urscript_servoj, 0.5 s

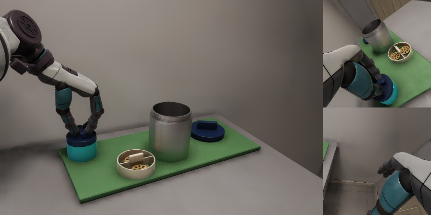R joints 120 51 -38 119 -106 115 -128, 646 -254 329, 0 0 -100, 100 0 0, 119, tips 21 -14 152, 30 130 154, 6 130 155. L joints 149 76 -110 86 127 -71 -60, 715 513 94, 1 0 -100, -43 90 -1, 10, tips 22 -45 154, 31 -75 155, 7 -76 155. Torso joints 290. Base. Camera 79 342 423, 92 -4 -39, -2 -100 5
servoj([2.0915, 0.8982, -0.6652, 2.0700, -1.8544, 2.0047, -2.2394]) # right
rq_move(0) # right
set_thumb([0.021, -0.014, 0.152]) # right
set_index([0.030, 0.130, 0.154]) # right
set_middle([0.006, 0.130, 0.155]) # right
servoj([2.5921, 1.3191, -1.9222, 1.5029, 2.2155, -1.2460, -1.0460]) # left
rq_move(234) # left
set_thumb([0.022, -0.045, 0.154]) # left
set_index([0.031, -0.075, 0.155]) # left
set_middle([0.007, -0.076, 0.155]) # left
set_torso([0.290])
set_base([0.000, 0.000, 0.0000])

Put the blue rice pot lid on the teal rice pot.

servoj([2.0905, 0.8988, -0.6653, 2.0705, -1.8547, 2.0040, -2.2395]) # right
servoj([2.6477, 1.3991, -1.9106, 1.6565, 1.9570, -1.0961, -0.5253]) # left
rq_move(198) # left
set_thumb([0.022, -0.033, 0.153]) # left
set_index([0.031, -0.084, 0.155]) # left
set_middle([0.007, -0.085, 0.154]) # left
set_base([0.000, 0.000, 0.0004])
